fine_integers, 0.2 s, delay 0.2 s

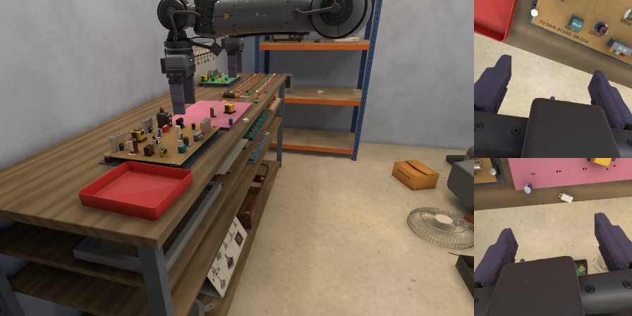R 289 -137 959, 1 0 -100, 9 -100 0, 94. L 315 238 936, 0 1 -100, 19 -98 0, 94. Base. Camera -26 910 1127, 26 -87 -43, -96 -28 -3
28928,-13714,95944,-31343,-1467,-92,9400,31479,23844,93625,-31222,-2958,-75,9400,0,0,0

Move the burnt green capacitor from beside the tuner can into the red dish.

21941,-19333,97406,-31358,-2131,2,9400,27495,17069,92595,-31180,-4019,-44,9400,0,1,0
